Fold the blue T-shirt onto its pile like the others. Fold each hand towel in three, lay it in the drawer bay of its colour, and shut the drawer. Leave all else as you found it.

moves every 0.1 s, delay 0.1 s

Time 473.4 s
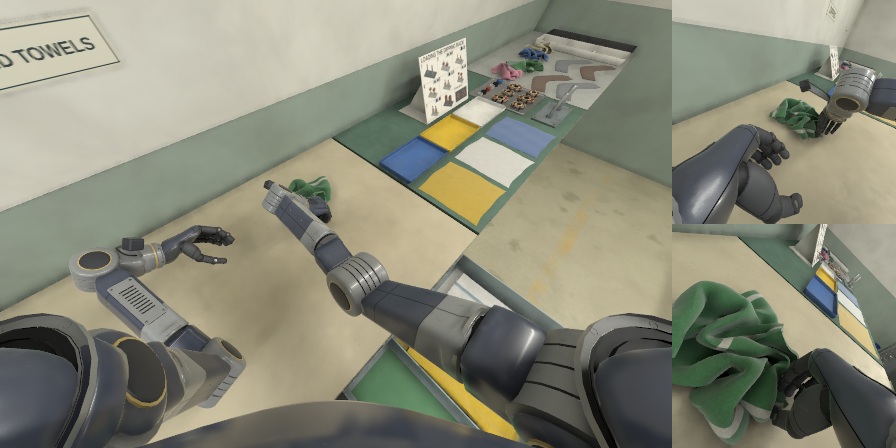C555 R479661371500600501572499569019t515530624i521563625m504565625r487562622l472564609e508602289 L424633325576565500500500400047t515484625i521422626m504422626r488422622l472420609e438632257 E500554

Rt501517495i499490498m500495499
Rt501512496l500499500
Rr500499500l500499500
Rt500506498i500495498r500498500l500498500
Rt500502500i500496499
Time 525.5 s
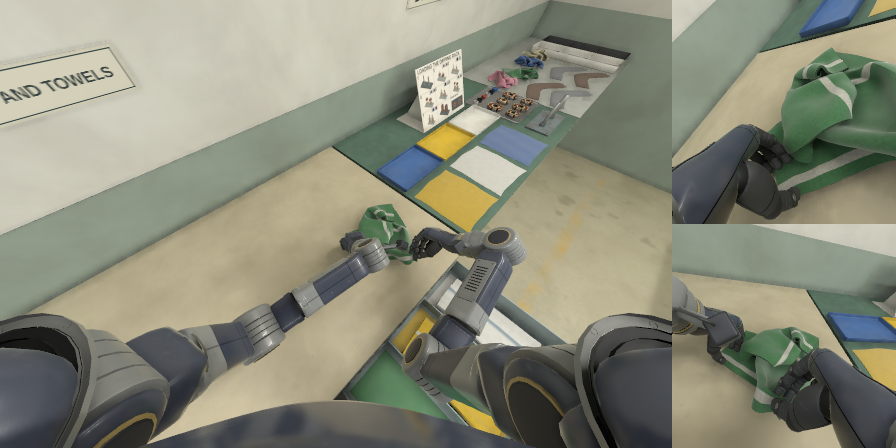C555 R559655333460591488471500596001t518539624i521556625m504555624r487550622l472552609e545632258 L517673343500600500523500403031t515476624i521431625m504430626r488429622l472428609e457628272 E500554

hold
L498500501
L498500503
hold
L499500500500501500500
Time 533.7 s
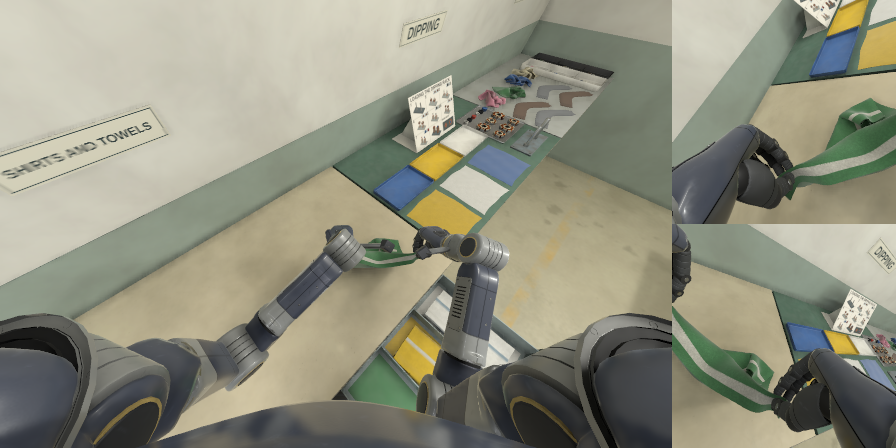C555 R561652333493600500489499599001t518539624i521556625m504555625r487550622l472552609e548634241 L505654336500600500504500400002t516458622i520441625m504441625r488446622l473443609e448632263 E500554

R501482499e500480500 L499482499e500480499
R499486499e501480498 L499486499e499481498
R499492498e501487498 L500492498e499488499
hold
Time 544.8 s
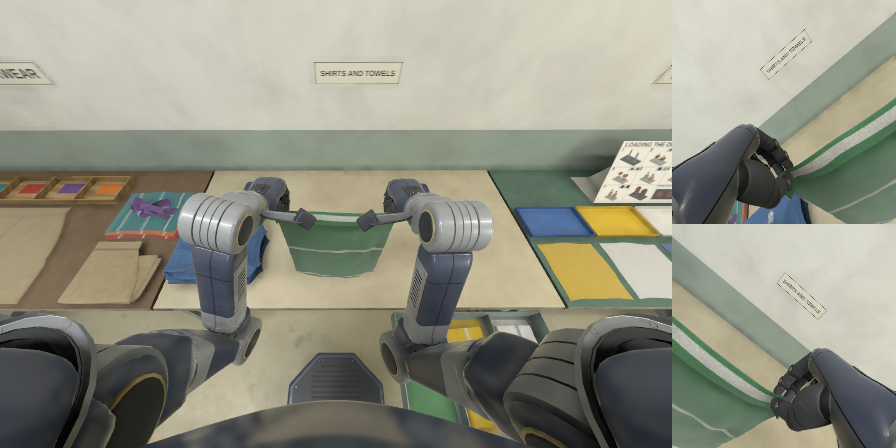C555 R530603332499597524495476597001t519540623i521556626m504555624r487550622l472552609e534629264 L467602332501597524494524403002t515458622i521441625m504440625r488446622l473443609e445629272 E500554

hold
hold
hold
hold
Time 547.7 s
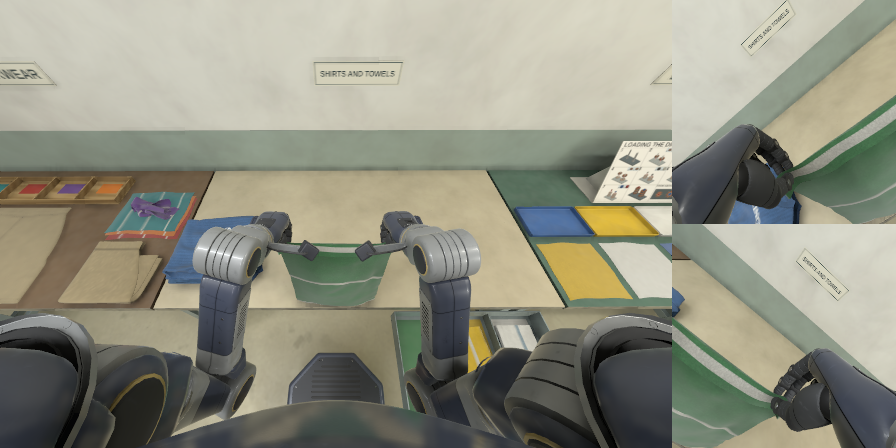C555 R529620322499599510494490599001t519540623i521556626m504555624r487550622l472552609e545634249 L467619322500600510495510401002t515458622i521442625m504440625r488446622l473443609e444633252 E500554

R500523526498500500500 L500523527498500500500
R500523525498500499500 L500523526499500500500
R501523524 L501524524499500500500
R501523523500500500500 L500525523
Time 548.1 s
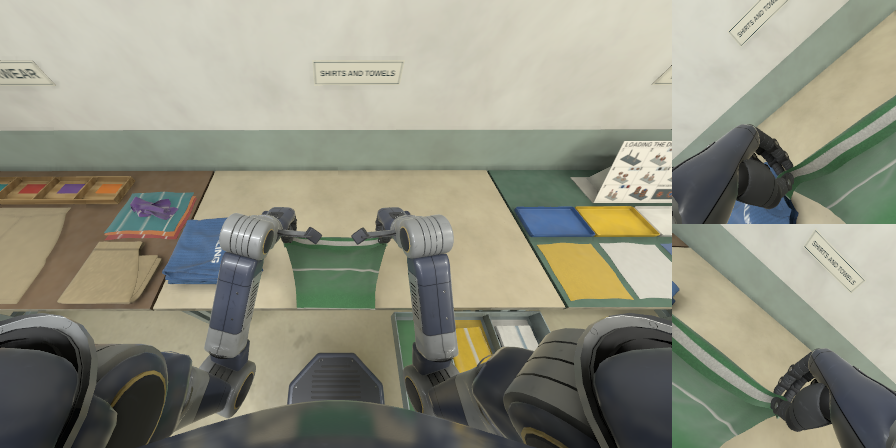C555 R529631333500600505494495600001t519540623i521556626m504555624r487550622l472552609e545633249 L468630334500600506495506400002t515458622i521442625m504441625r488446622l473443609e444633252 E500554

R501523523499500500500 L500526523500500500500
R500524524 L499526524499500500500
R500525524500500500500 L499526524
R500526524499500500500 L499525524499500500500
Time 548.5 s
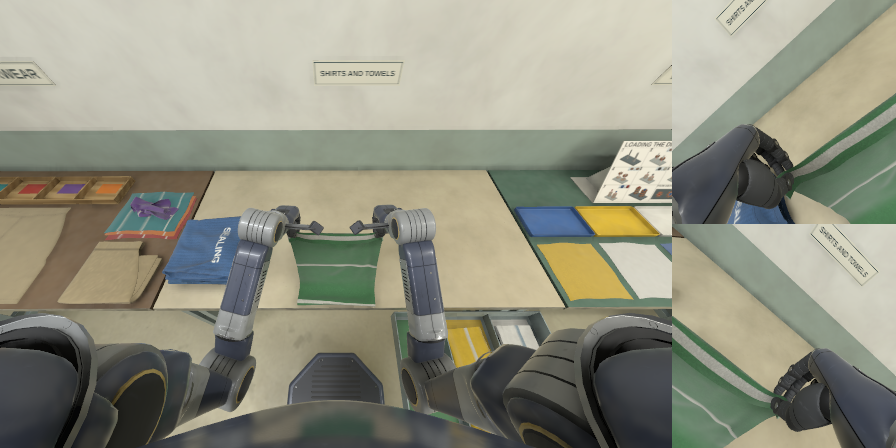C555 R529642344500600504494496600001t519540623i521556626m504555624r487550622l472552609e543633252 L467642345500600504495504400002t515458622i521442625m504441625r488446622l473443609e443633254 E500554

R500525524 L500524524
R500525525499500500500 L501523525500499500500
R499525524 L501523524499499500500
R500524522500500500500 L500522523499500500500
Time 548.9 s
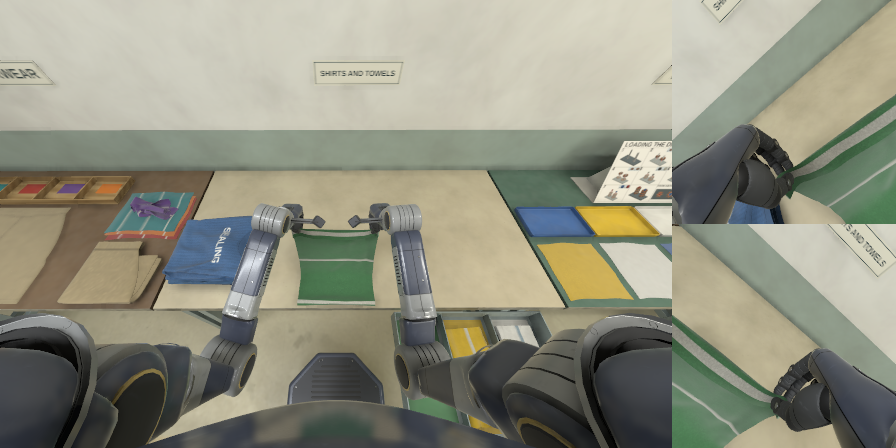C555 R529653356500600501494499600001t519540624i521556626m504555624r487550622l472552609e540632257 L468654356500600501495501400002t515458622i521442625m504441625r488446622l473443609e443632259 E500554

R500519518500500500500 L500518518
R500513513500500500500 L500513512500500500500
R500506505 L500506505
R500501500 L500501500
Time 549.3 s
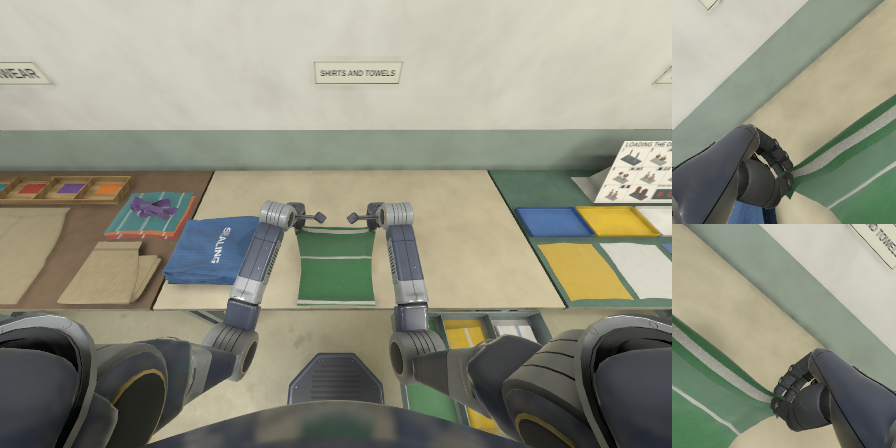C555 R529661363500600500494500600001t519540624i521556626m504555624r487550622l472552609e538631262 L468661363500600499495499400002t515458622i521442625m504441625r488446622l473443609e443631264 E500554

L500499499
hold
hold
hold
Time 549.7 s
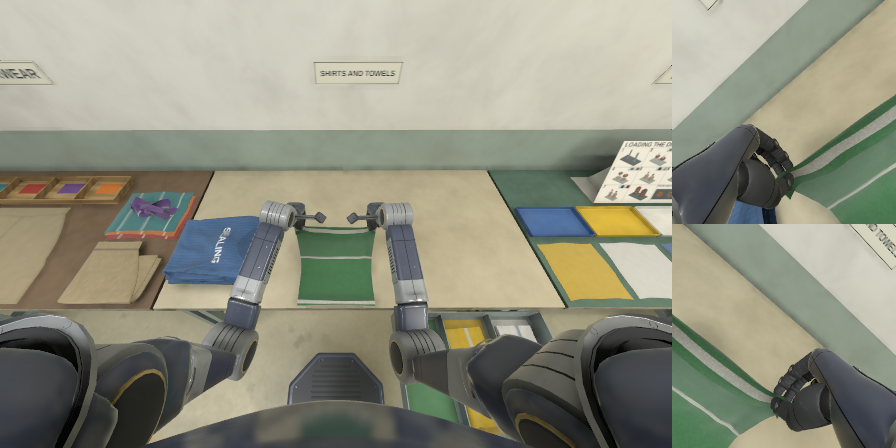C555 R529661363500600500494500600001t519540624i521556626m504555624r487550622l472552609e538631262 L467661363500600500495500400002t515458622i521442625m504441625r488446622l473443609e443631265 E500554

hold
hold
hold
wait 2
R500502504 L499502504501500500500
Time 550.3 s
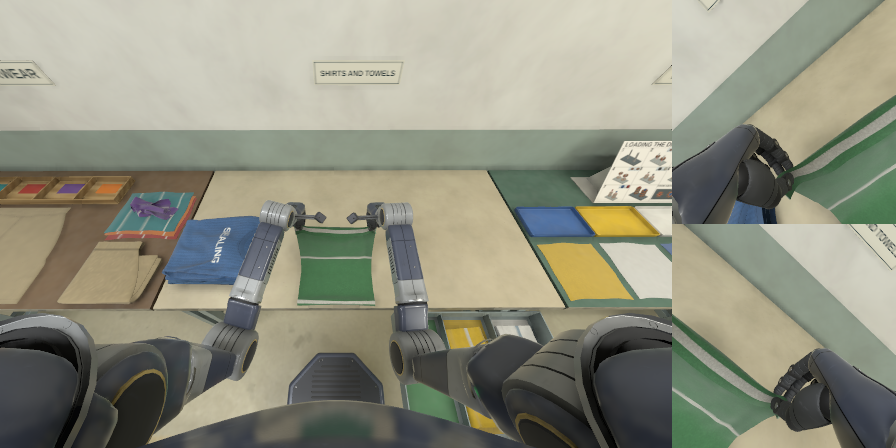C555 R529661363500600500494500600001t519540624i521556626m504555624r487550622l472552609e538631262 L467661363500600500495500400002t515458622i521442625m504441625r488446622l473443609e443631265 E500554

R500505510 L499504510
R500508516501501500500 L499507517502500500500
R501510521502501500500e492494515 L499510522
R501512523503500500500 L499511522502500500500
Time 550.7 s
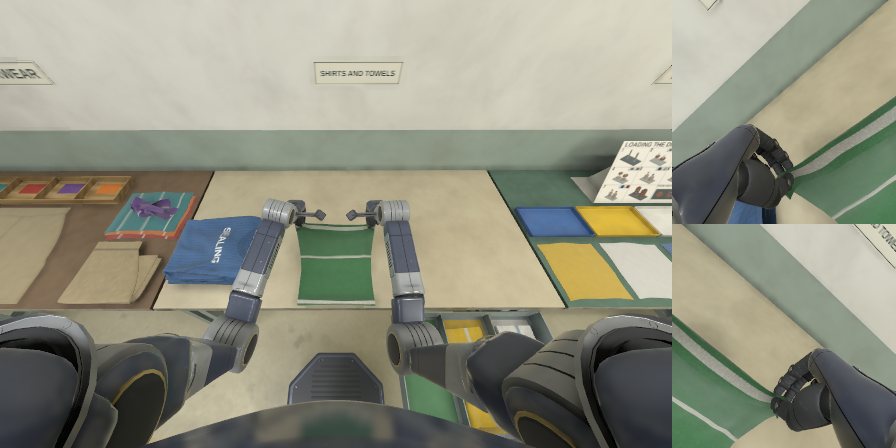C555 R529665369500600501494499600001t519540624i521556626m504555624r487550622l472552609e537630266 L467664370500600502495502400002t515458622i521442625m504441625r488446622l473443609e443630268 E500554

R500513522503500500500 L499512521503500500500
R501513520503500500500 L500514520503500500500
R500512519503500500500 L500514519503500500500
R500511516 L500511516503500500500
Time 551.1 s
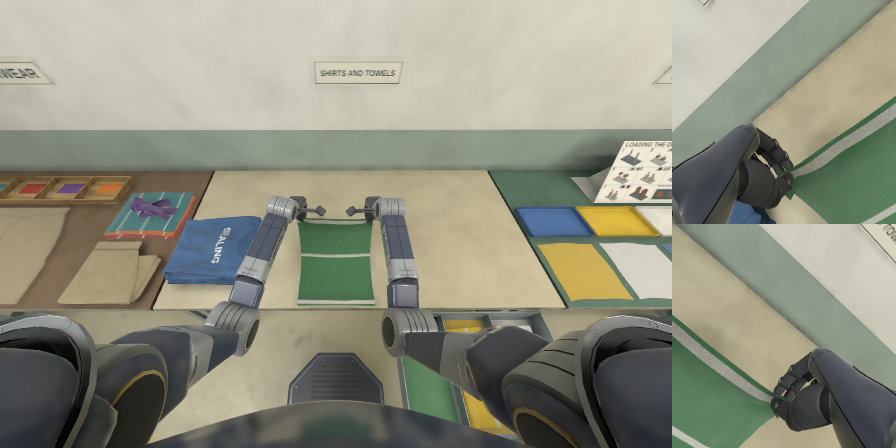C555 R529671379500600505494495600001t519540623i521556626m504555624r487550622l472552609e535627272 L467670379500600505495505400002t515458622i521442625m504441625r488446622l473443609e444628274 E500554

R500509511502500500500 L500508511
R500504504 L500504504
L500500500501500500500
hold
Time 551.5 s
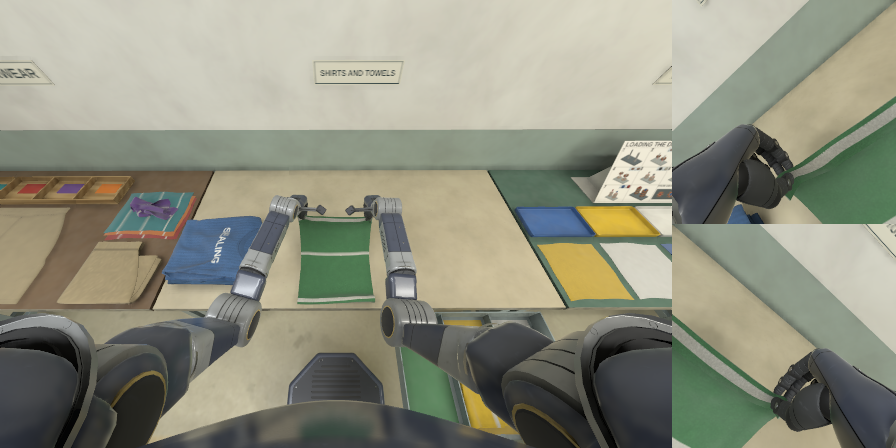C555 R529674383500600507494493600001t519540623i521556626m504555624r487550622l472552609e535625276 L467674384500600507495507400002t515458622i521442625m504441625r488446622l473443609e444626278 E500554

hold
hold
hold
L500499499
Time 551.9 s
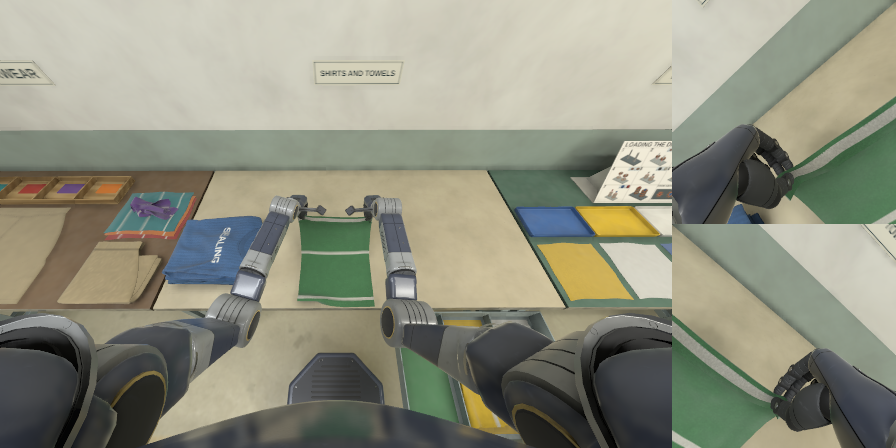C555 R529674383500600507494493600001t519540623i521556626m504555624r487550622l472552609e535625276 L467674384500600507495507400002t515458622i521442625m504441625r488446622l473443609e444626278 E500554

hold
hold
hold
hold
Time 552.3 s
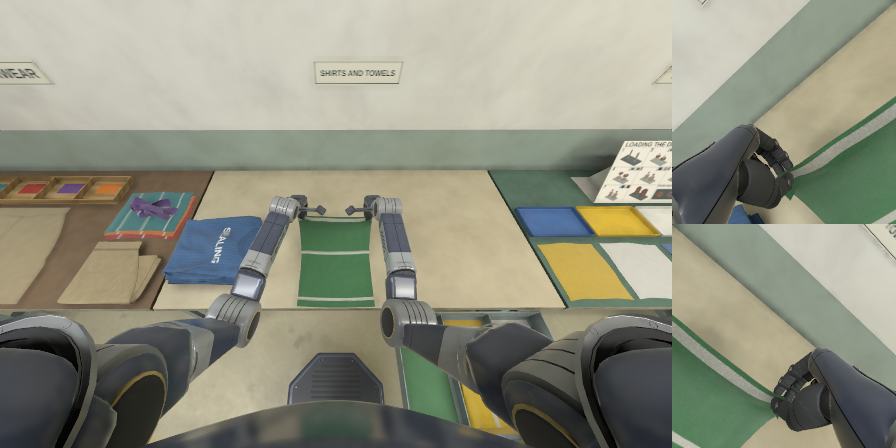C555 R529674383500600507494493600001t519540623i521556626m504555624r487550622l472552609e534625276 L467674384500600507495507400002t515458622i521442625m504441625r488446622l473443609e444626278 E500554

hold
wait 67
R500505500 L500505499
R500512501499500500500 L501512499
R500519501 L501519499498499500500
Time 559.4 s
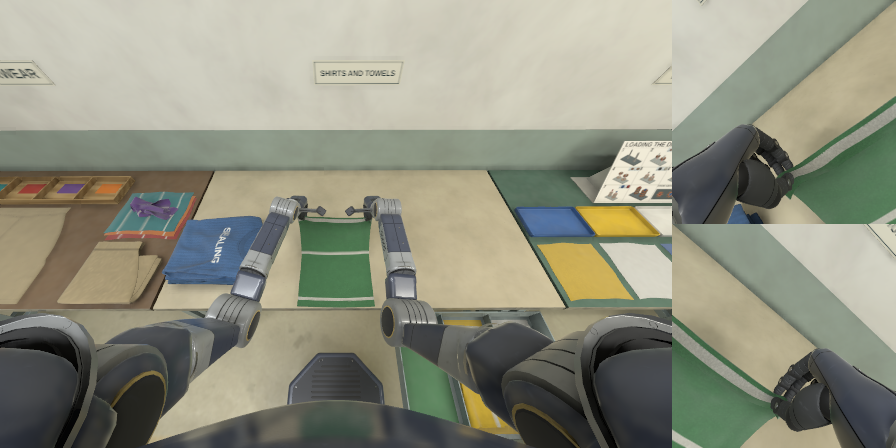C555 R529676384500600506494494600001t519540623i521556626m504555624r487550622l472552609e535625276 L467676384500600507495507400002t515458622i521442625m504440625r488446622l473443609e444626278 E500554

R500524499498500500500 L500524498497499500500
R500527495496500499500 L500526496496500500500
R500526492496500499500 L500526493496500500500
R500524488498500500500 L500524488498500500500
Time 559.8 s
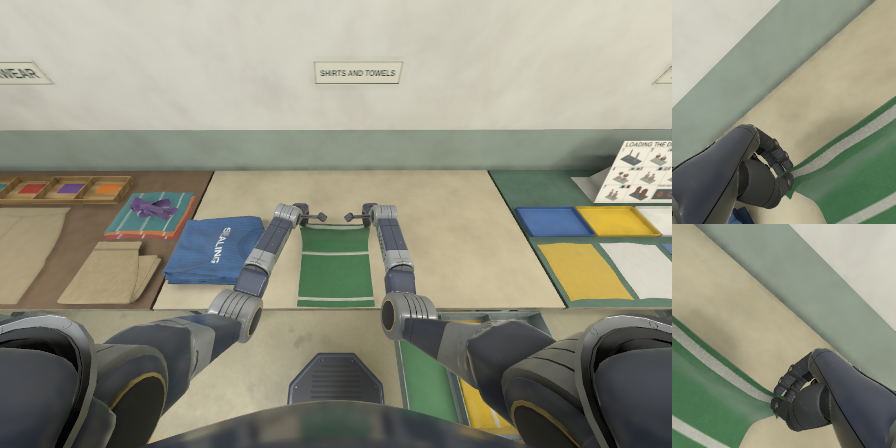C555 R529687383500600502494498600001t519540624i521556626m504555624r487550622l472552609e535624279 L467687383500600502496502400002t515458622i521442625m504441625r488446622l473443609e445625280 E500554

R500522483499500500500 L501522483
R499520479499500500500 L501521480499500500500
R500519478499500500500 L500520478
R500519478498500500500 L500519478498500500500
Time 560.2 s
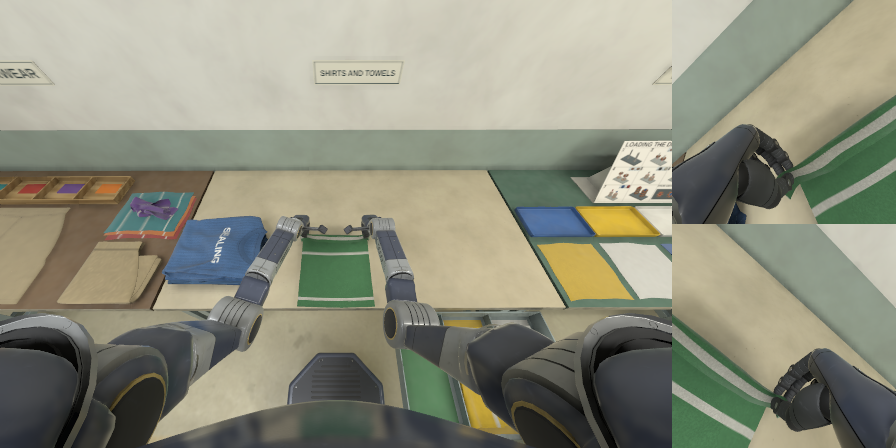C555 R529697376500600500494501600001t519540624i521556626m504555624r487550622l472552609e536626275 L467697376500600500496500400002t515458622i521442625m504441625r488446622l473443609e445627277 E500554

R500519478497500500500 L500518479497500500500
R500519480495500500500 L500519481496500500500
R500520482495500500500 L499520482495500500500
R500516487496500500500 L499517486495500500500m500505499
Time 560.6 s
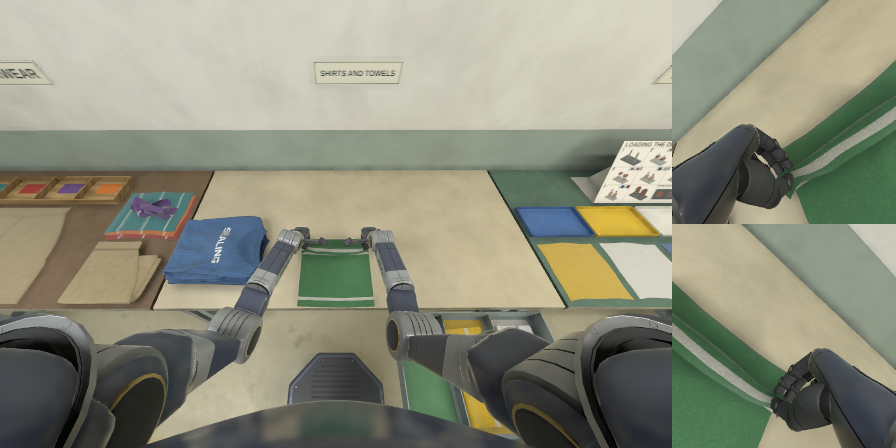C555 R528706367500600494494506600001t519540624i521556626m504554624r487550622l472552609e537628271 L467706367500600494496494400002t515458622i521442625m504441625r488446622l473443609e445629272 E500554

R501512491496500500500 L500512491496500500500
R501506495 L500506496l500501500
L500501498t502488496i500509497m500505498
hold
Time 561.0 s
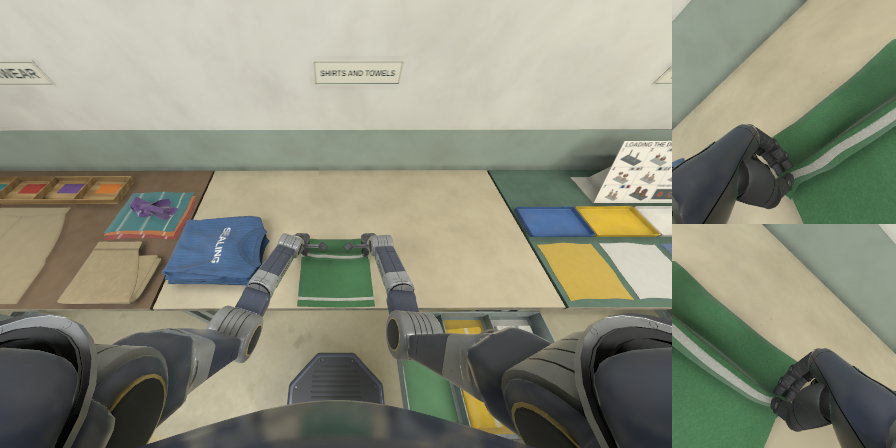C555 R529711363500599489494511599001t519540624i521556626m504554624r487550622l472552609e537628271 L467711364500599490496490401002t515458622i521442625m504441625r488446622l473444609e445629272 E500554

Lr500501500
Lt502488495l500501500
Li499510497
R500501499 L500502499
R501505498499500500500 L501506498499500501500m500506498
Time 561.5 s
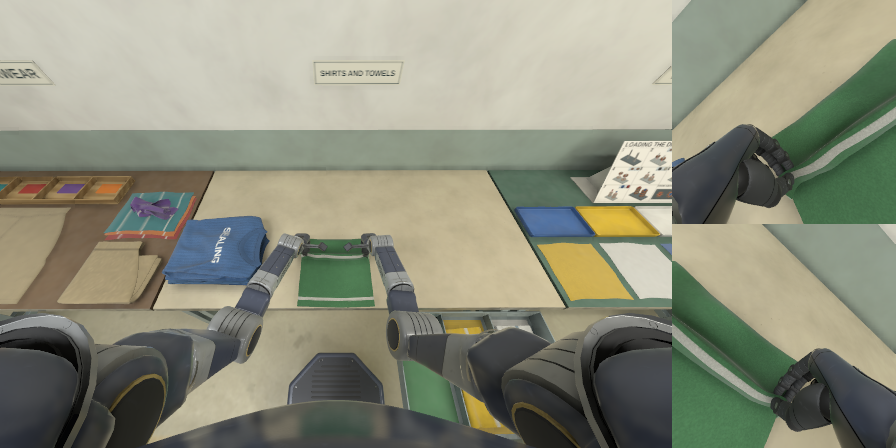C555 R529711363500599489494511599001t519540624i521556626m504554624r487550622l472552609e537628271 L467711364500599490496490401002t515458623i521442625m504441625r488447622l473445609e445629272 E500554

R501508497498500499500 L502508497498500501500t502487495
R501508497498500499500 L502509496498501500500r500501500
R501506497498500500500 L501506497498501500500
Li499510497l500501500
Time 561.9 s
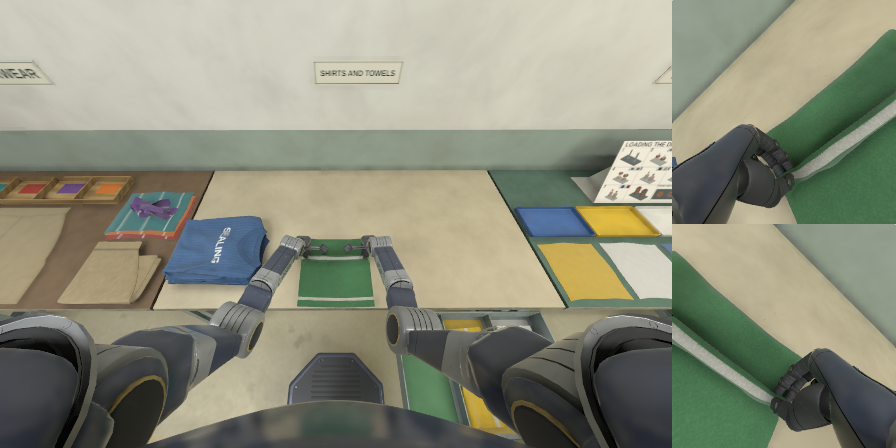C555 R529714363501599487494513599001t519540624i521556626m504554624r487550622l472552609e537627273 L467715362499599487495487401001t515459623i521442625m504442625r488447622l473445609e446628274 E500554

hold
L500500498
Lt502486495m500506498
Li500510496r500501500
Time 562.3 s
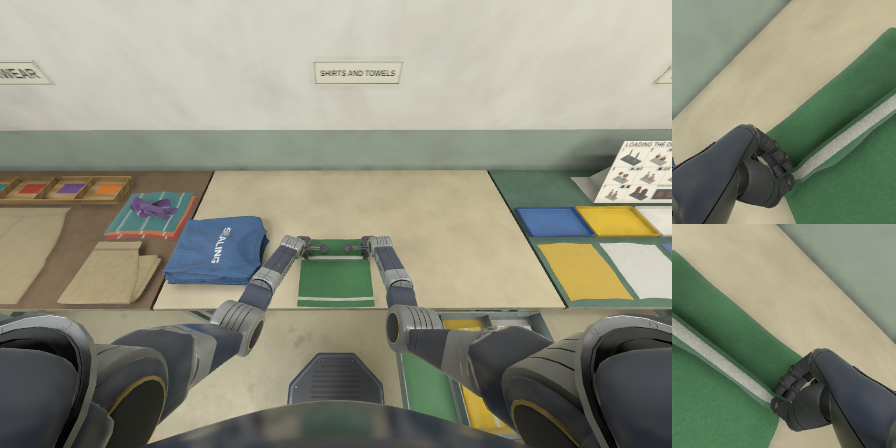C555 R529714362501599486494514599001t519540624i521556626m504554624r487550622l472552609e537627273 L467715362499599486495486401001t515459623i521443625m504442625r488448622l473446609e446627275 E500554

Lt502485494
Rt498513495i499491497m500499500r500502500l500502500 Lt502488496i500508497m501504498r500499500l499498501
Rt497500499i500502499m500507501r499511501l498510501 Lt501501499i500498499m500496499r499492500l499491501
Rt497485501i500514500m500516501r500516501l499520501 Lt500516501i500487500m500487500r499481500l499483501
Rt497480501i500517500m500517501r501518500 Lt500522501i500484500m500487499r500483500l501481500
Rt498482501i500514500m500512500r501511499 Li500487500m500489500r501491499l501487499
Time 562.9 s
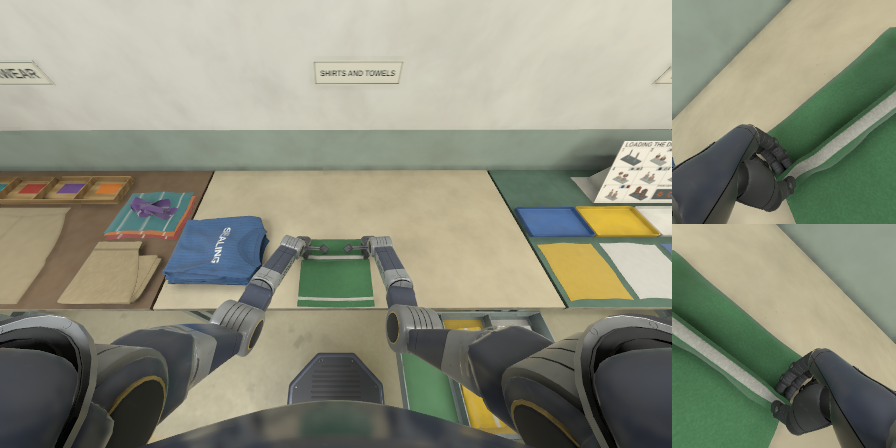C555 R529714362501599486494514599018t516532624i521564625m504566625r487563623l471567610e537627273 L467715362499599486495486401018t515467624i521435625m504434625r487435622l471433610e446627275 E500554

Rt499492500r500509499l502507499 Lr501493499
Rm500502500 Lr500495500
hold
hold
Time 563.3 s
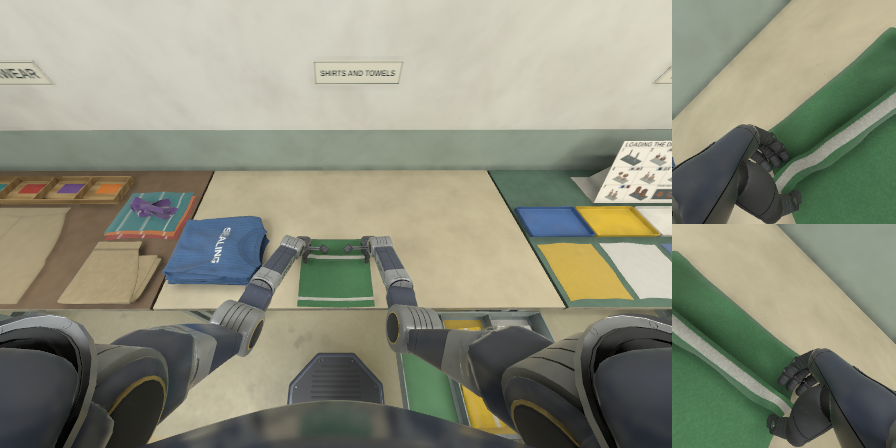C555 R529714362501599486494514599040t515520624i521574625m504574625r488574622l473576609e537627273 L467715362499599486495486401039t515481624i521426625m504427625r488426622l472424609e446627275 E500554

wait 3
R499494499 L501493499
R498487499 L502486499
R497481500 L503480499500499500500
R497477502501500500500 L503476501501499500500
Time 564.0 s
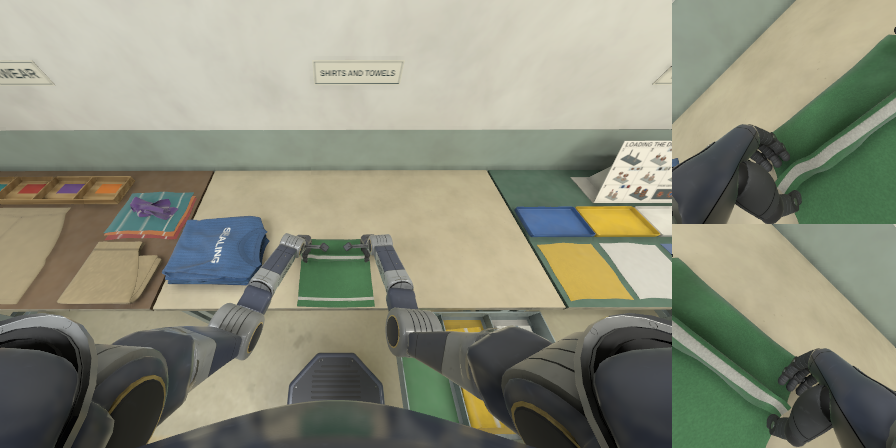C555 R529711362501599486494514599040t515520624i521574625m504574625r487575622l473577609e537627272 L468711362499599486495486401040t515481624i521426625m504426625r488425622l472424609e446628273 E500554

R498479509502500500500 L502478509502500500500
R498484517502499500500 L501484518502500500500
R499491523502499500500 L500490523502500500500
R500497526503500500500 L500497525502500500500
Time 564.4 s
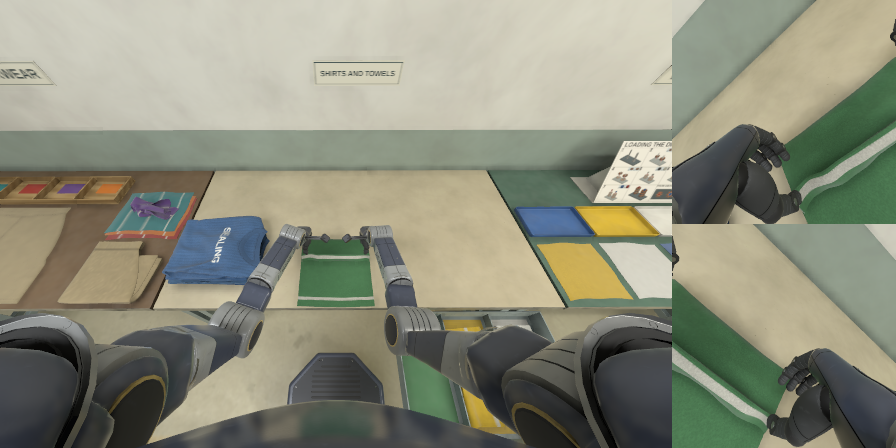C555 R527703369501599489494511599040t515520624i521574625m504574625r487575622l473577609e536627273 L468703369499599489496489401040t515481624i521426625m504426625r488425622l472424609e446628275 E500554

R500502526503500500500 L500502525503500500500
R500505523503500500500 L500505523503500500500
R501506517 L500507517
R501505511 L500505511502500499500
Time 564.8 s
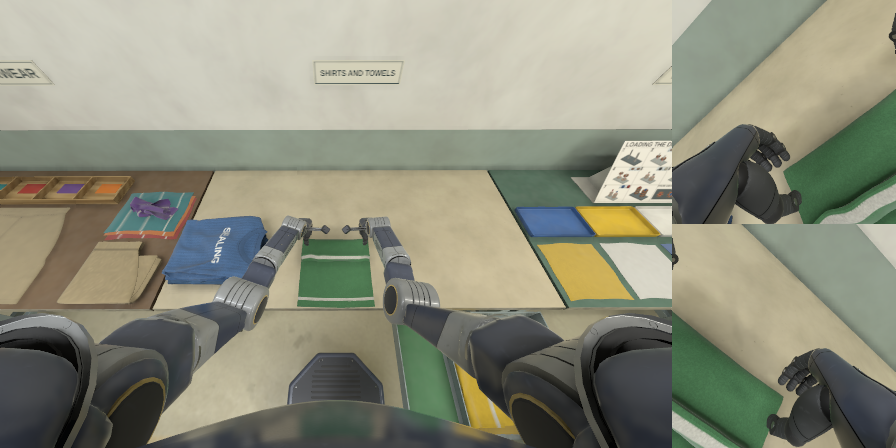C555 R528705379501600492494508599040t515520624i521574625m504574625r487575622l473577609e536620285 L468705379499600492495492400040t515481624i521426625m504426625r488425622l472424609e448622285 E500554

R500502504501501501500 L500502504
R500499500
R500498497501500500500
hold
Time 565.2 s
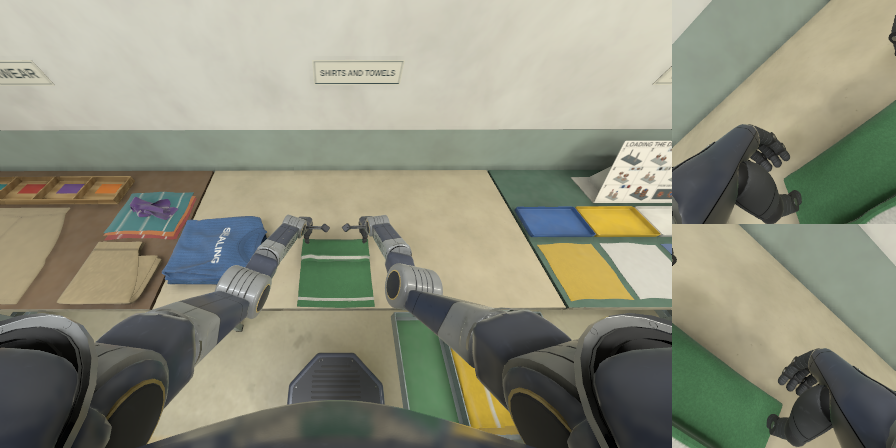C555 R527706382500600493494507600040t515520624i521574625m504574625r487575622l473577609e538616291 L469706381500600494495494400040t515481624i521426625m504426625r488425622l472424609e449618290 E500554

hold
hold
L500499499
hold
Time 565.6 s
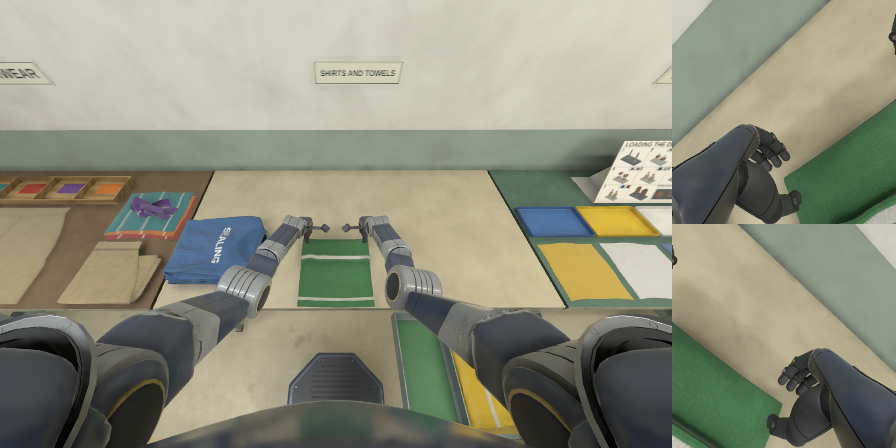C555 R527706382501600494494506600040t515520624i521574625m504574625r487575622l473577609e538616291 L468706381500600494495494400040t515481624i521426625m504426625r488425622l472424609e449618290 E500554

R501498498
hold
hold
R500498498
hold
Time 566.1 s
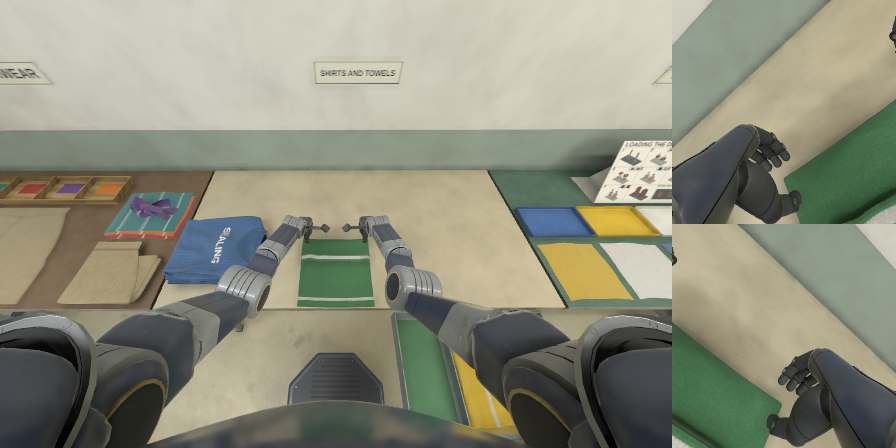C555 R528706382501600494494506600040t515520624i521574625m504574625r487575622l473577609e538617290 L468706381500600494495494400040t515481624i521426625m504426625r488425622l472424609e449618290 E500554

hold
Re497501501 Le498501502
Re496505499 Le497505500
R500498498e497509497 Le498509498
Re498513496 Le498512497
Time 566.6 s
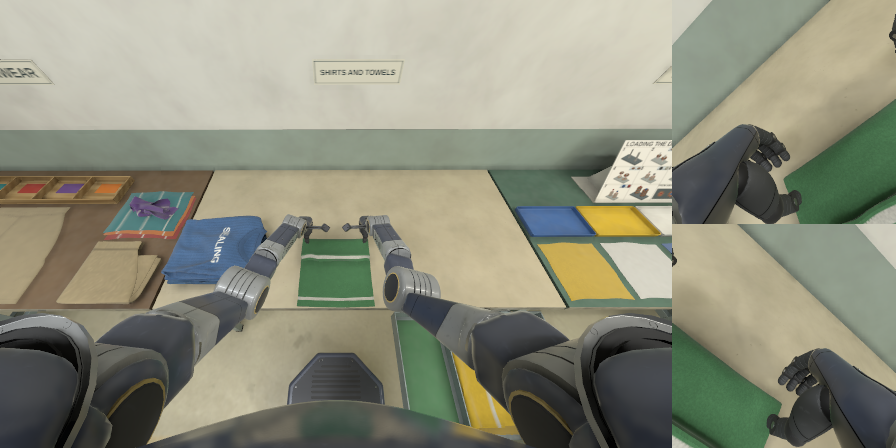C555 R528705382500600494494506600040t515520624i521574625m504574625r487575622l473577609e536617289 L468705381499600494495494400040t515481624i521426625m504426625r488425622l472424609e448619290 E500554

Re498515495 L500498499e497515496
Re497517495 Le497517496
R500498499e497519495 L500498499e498519496
Re498520496 Le498521496
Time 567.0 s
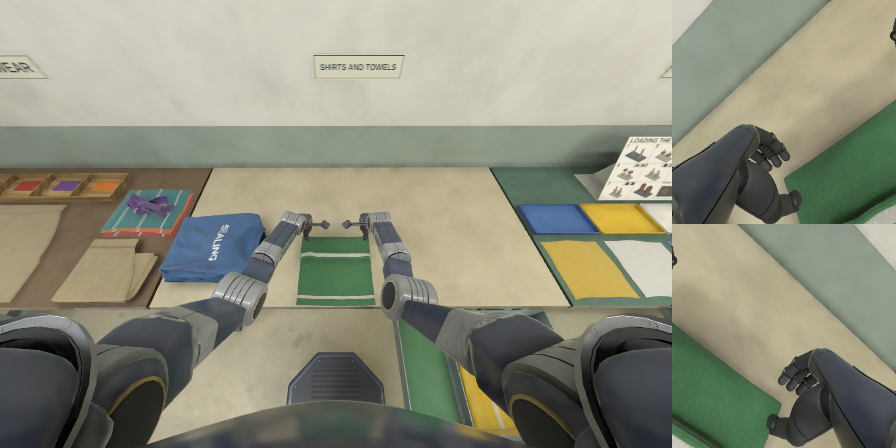C555 R528699382500600494494506600040t515520624i521574625m504574625r487575622l473577609e535619286 L469700382500600494495494400040t515481624i521426625m504426625r488425622l472424609e447621287 E500554

Re497521496 Le498521497
Re497521497 Le498521498
Re498521498 Le498521499
Re498520499 Le499520499
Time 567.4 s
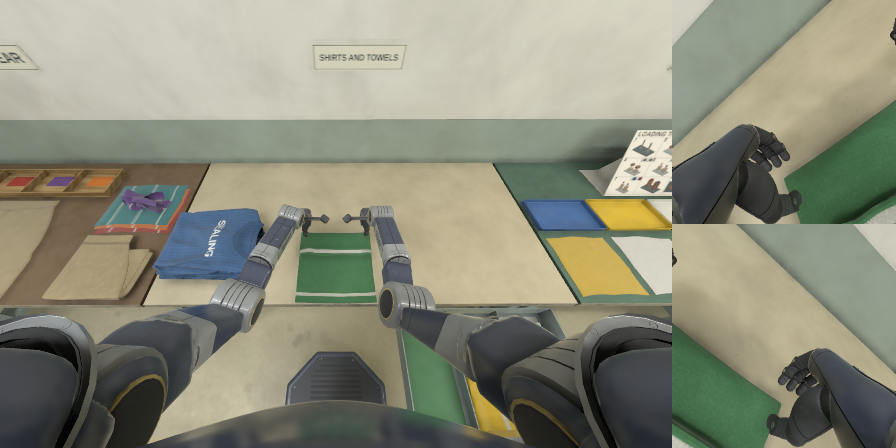C555 R528691382501600494494506600040t515520624i521574625m504574625r487575622l473577609e534621283 L468691381500600494495494400040t515481624i521426625m504426625r488425622l472424609e446622284 E500554

Re498519500 Le499519500
Re498519500 Le499519501
Re498519501 Le499519501
Re499519502 Le499519502
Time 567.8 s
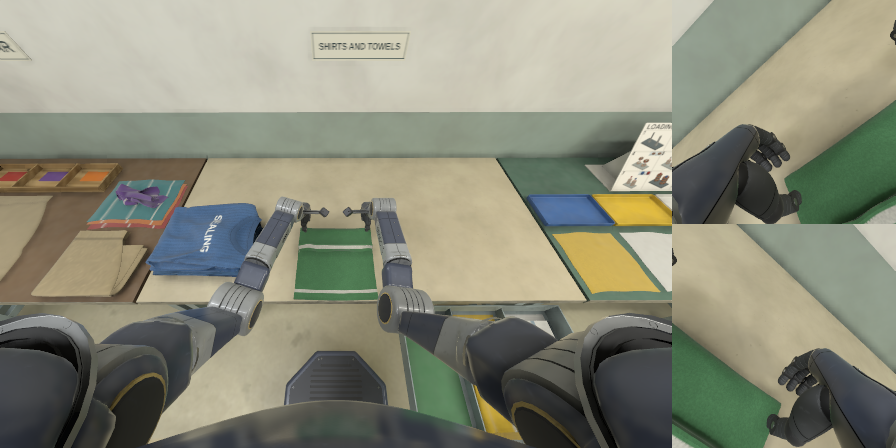C555 R528682382501600494494506600040t515520624i521574625m504574625r487575622l473577609e533622282 L468683382499600494495494400040t515481624i521426625m504426625r488425622l472424609e445623283 E500554

Re499518502 Le499519503
Re498518503 Le500518503
Re498517503 Le500518504
Re498516503 Le500517504
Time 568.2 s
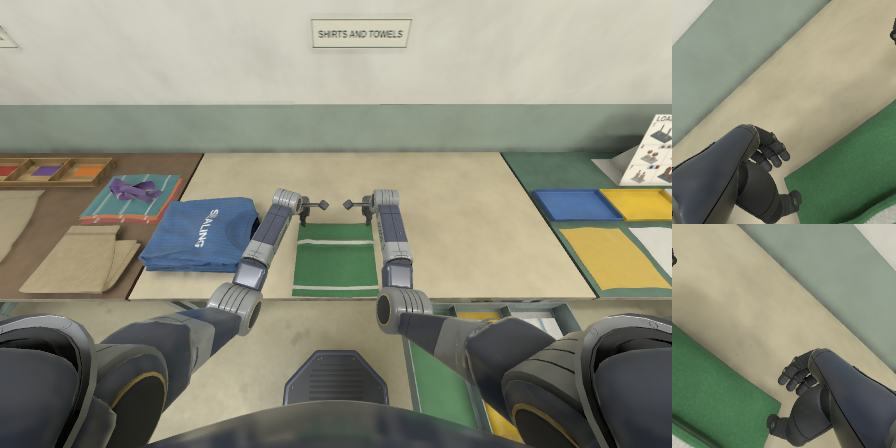C555 R528673382501600494494506600040t515520624i521574625m504574625r487575622l473577609e532622281 L468674381500600494495494400040t515481624i521426625m504426625r488425622l472424609e445623283 E500554

Re498513504 Le500513504
R500500499e499509504 Le500510504
Re499507503 L500500499e500507503
Le500505503
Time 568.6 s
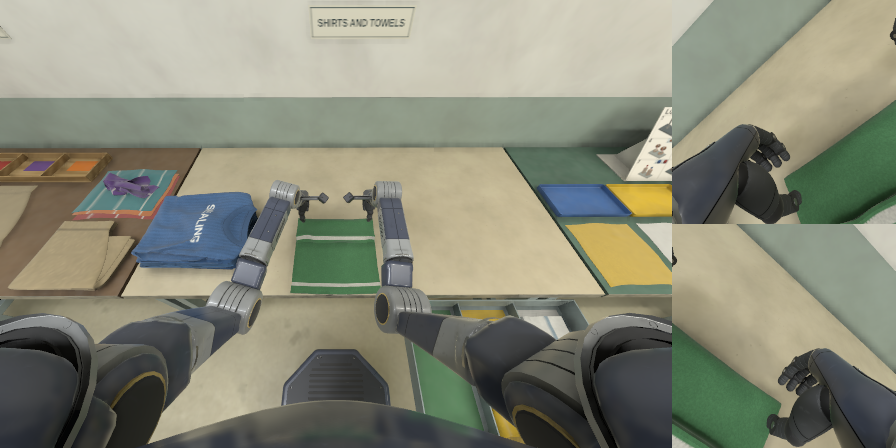C555 R528666382501600494494506600040t515520624i521574625m504574625r487575622l473577609e532621282 L468667381500600494495494400040t515481624i521426625m504426625r488425622l472424609e444623284 E500554

hold
hold
hold
hold
R500504499 L500503500
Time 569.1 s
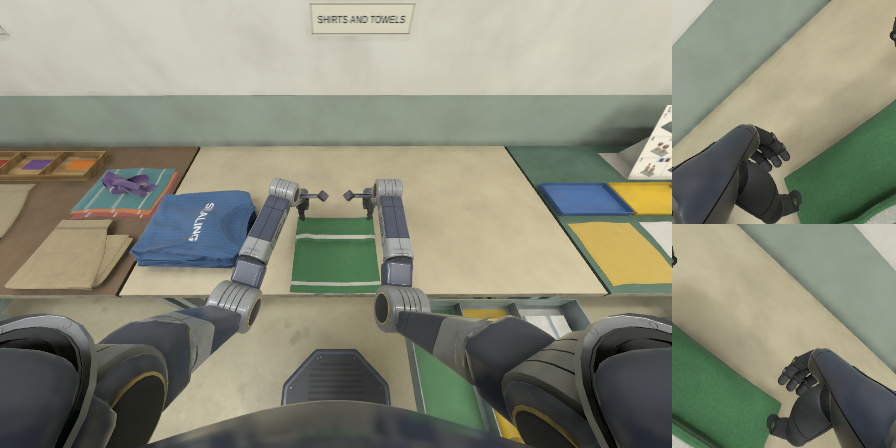C555 R528665382501600494494506600040t515520624i521574625m504574625r487575622l473577609e531621282 L468665382500600494495494400040t515481624i521426625m504426625r488425622l472424609e444623284 E500554

R500507500 L500507502
R500511500 L500511503
R500514501499500500500 L500514502
R500516500 L500516500500500501500
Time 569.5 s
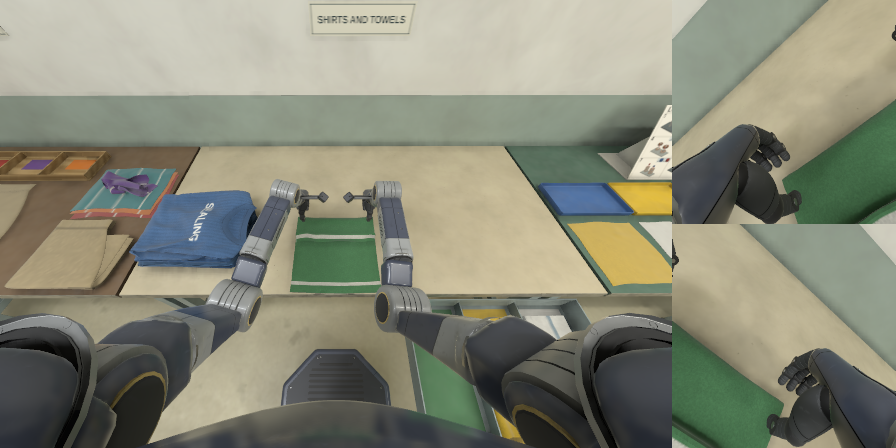C555 R528668382500600494494506600040t515520624i521574625m504574625r487575622l473577609e532621282 L468668383499600493495493400040t515481624i521426625m504426625r488425622l472424609e444622285 E500554

R500515499 L500516499
R500513498 L501512499
R500509499 L501508499
L500504499
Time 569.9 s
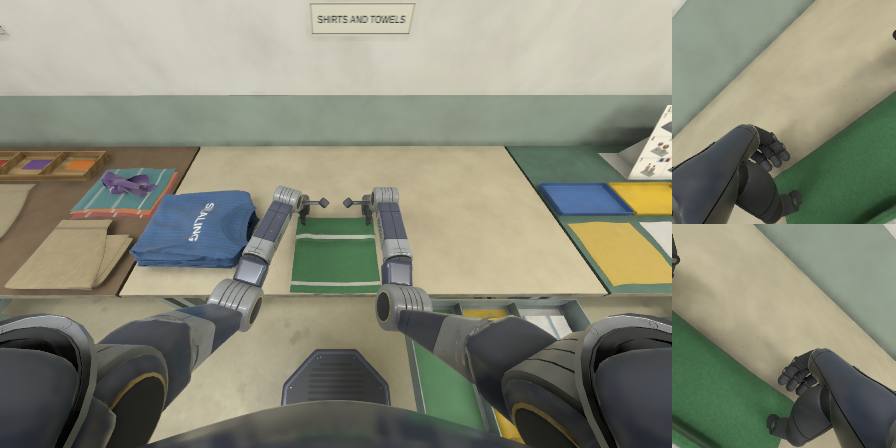C555 R527675382500600492494508600040t515520624i521574625m504574625r487575622l473577609e532621282 L468675383499600493495493400040t515481624i521426625m504426625r488425622l472424609e445622285 E500554

hold
hold
hold
R500500498 L500500499
R500502498 L500501498
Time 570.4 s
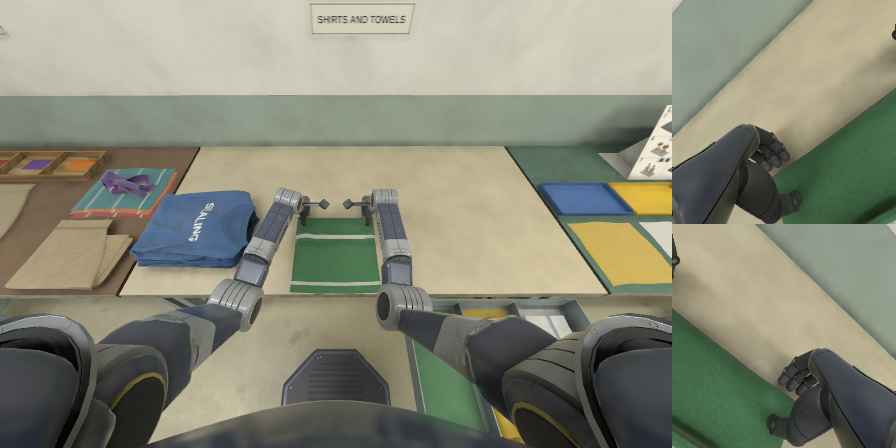C555 R527676383501600493494507600040t515520624i521574625m504574625r487575622l473577609e532621283 L468676383499600493495493400040t515481624i521426625m504426625r488425622l472424609e445622285 E500554

R500503499 L500502498
R501502499 L500502499
R501502499 L500503499t500499501
Rt501500500
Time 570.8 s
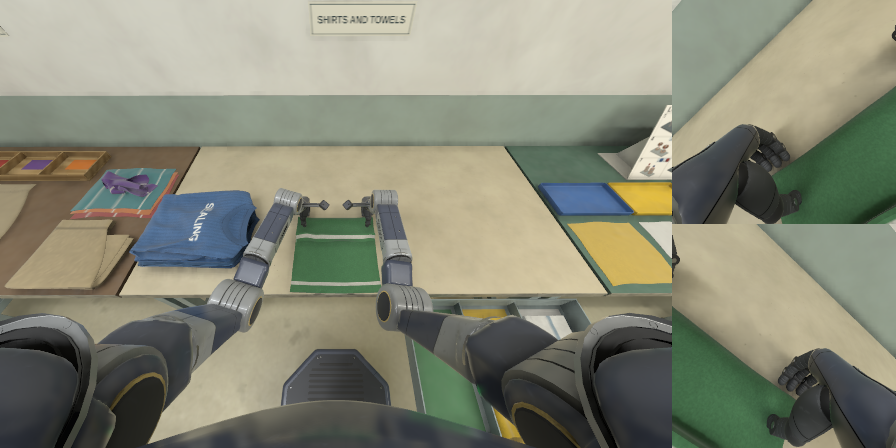C555 R527676383500600493494507600040t515520624i521574625m504574625r487575622l473577609e532621283 L468677383499600493495493400040t515481624i521426625m504426625r488425622l472424609e445622285 E500554

R500502499
hold
hold
Rt500504500i500497500m500496500r500496500l500496500 Lt500494500i500503500m500504500r500504500l500505500
R500501497t500510500i500490500m500495500r500495500l500490500 L500502497i500510500m500505500r500505500
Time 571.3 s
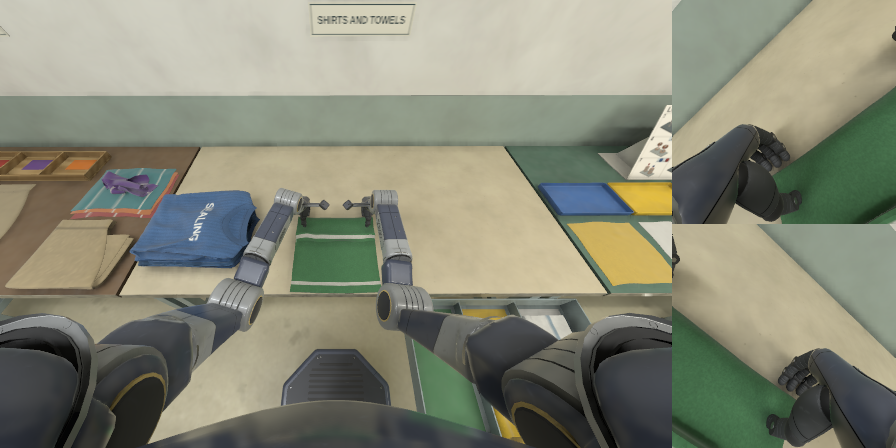C555 R528677383500600493494507600040t515519624i521574625m504574625r487575622l473577609e532621283 L468677383499600493495493400040t515481625i521426625m504426625r488425622l472424609e445622286 E500554

R500501495m500495500r500495500l500496500 L500502496t500493499m500505500r500505500l500505500
R500502495t500505500i500495500m500495500r500495500l500495500 L500502495t500493499i500504500m500505500r500505500l500505500
R500502496t500504500i500498500m500495500r500495500 L499502495i500502500m500505500r500505500l500505500
Rt501507498i500497499m500499499r500493500l500494500
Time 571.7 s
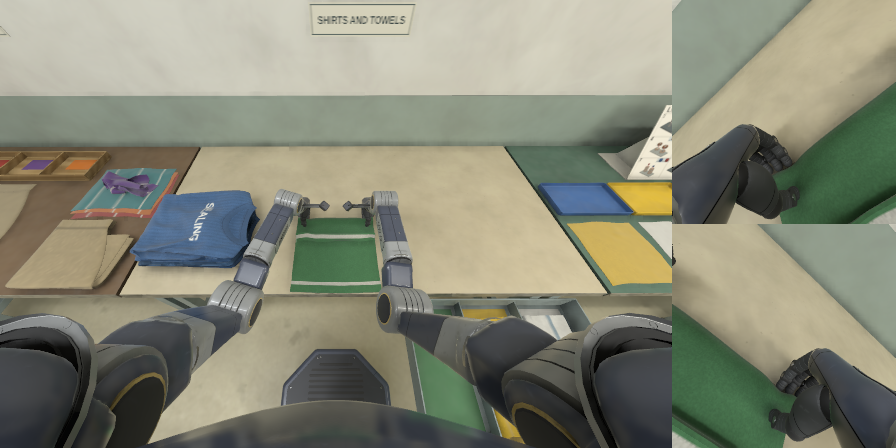C555 R528677382501600493494507600025t515526624i521565625m504567625r487568622l473569609e533622282 L468677382499600493495493400026t514475624i521434625m504433625r488432622l472431609e445623285 E500554

Rt501514496i499493498m500498499r500494500l500495500 Lm500501500r500506500l500505500
Rt502519494i499490497m500496498r500495500l500496500 Lt501490498i499505499m500502499r500506500l500505500
Rt501514496m500496499 L500502499t502483496i499509498m500504499
Rl500499500 Lt502482495i499509498m500504499
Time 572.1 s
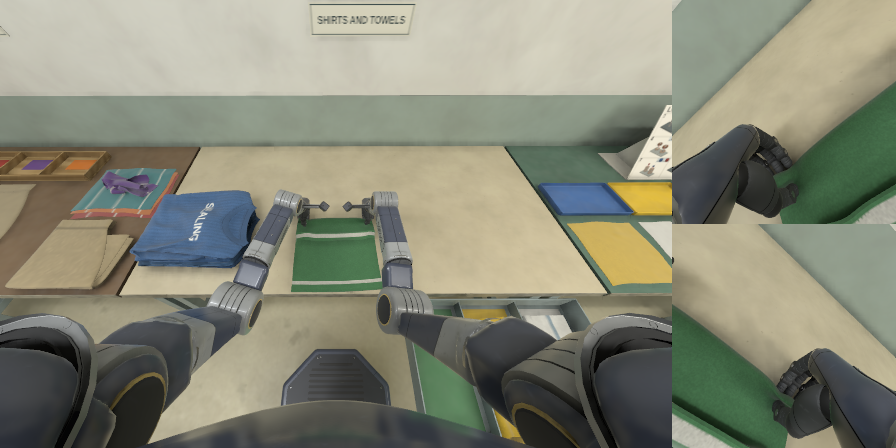C555 R527677381500600492494508600009t516538621i520560624m504563624r487561622l472563609e533622282 L468677382499600493495493400018t515470624i521438625m504437625r488439622l472437609e445623284 E500554

Ri500494499r500499500l500498500 L500502499i500507498m500504499r500502500l500502500
Rt501503499i500496499m500499500r500499500 Lt500496499i500503499r500503500l500503500
Rt501501500i500496499r500498500l500498500 Lt500499500i500502500m500501500
R501501498t501507498i500493498m500497500 L500502497t501492498i500505499m500503500r500502500l500502500
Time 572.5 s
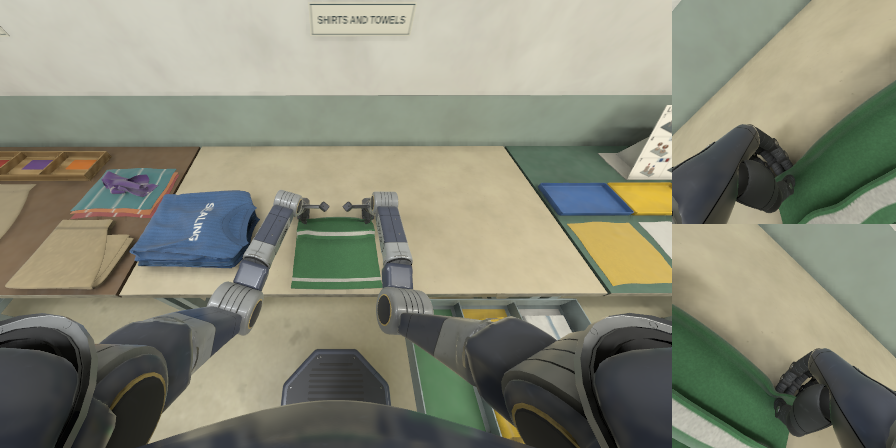C555 R527677381500600493494507600006t515540621i521560624m504562624r487559622l472561609e533622282 L468677382499600493495493400006t516461622i521442624m504440624r488442622l472440609e445623284 E500554

R501502496t501508498 L500502496t501490497i500507498m500504499
R501502495i500492498r500499500l500499500 L500502495t501490497r500502500l500502500
R501502494t501508497m500497499r500499500l500498500 L500502494t501490497i500508498m500504499r500502500
Rt501509497i499491497m500496499r500498500 L500503495r500502500l501502500
